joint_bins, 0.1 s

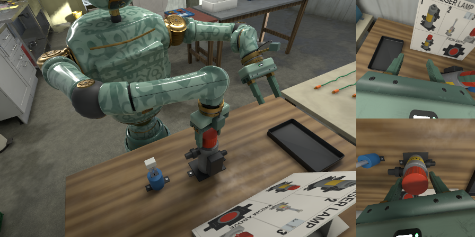R joints 104 -2 -92 66 -120 110 31, 525 54 180, 0 -1 -100, -2 100 -1, 69. L joints 73 66 -54 124 75 -81 -111, 563 283 249, 75 -13 -65, -17 -99 -1, 60. Torso joints 285. Base. Camera 798 -211 637, -62 36 -70, 57 82 -8

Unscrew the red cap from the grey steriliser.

126 127 132 128 120 133 168 160 128 128 128 128 128 128 128 139 128 128 128 128
